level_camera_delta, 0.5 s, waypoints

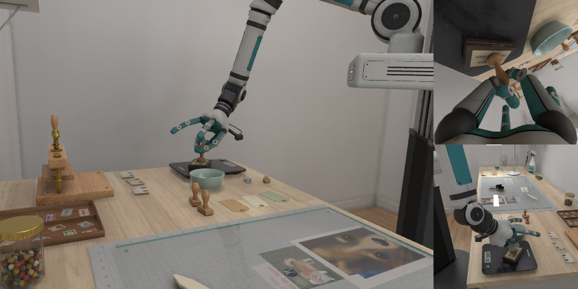R -51 215 1064, -45 72 -52, -47 -69 -55, 131, tips 0 23 104, 8 -3 146, 58 80 142, -58 80 142, -6 -2 145. Camera 294, 1 18 98, 100 -3 0

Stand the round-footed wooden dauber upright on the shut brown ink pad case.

R497500497500500500501t500502502i498500499m500499500r500499500l502500499
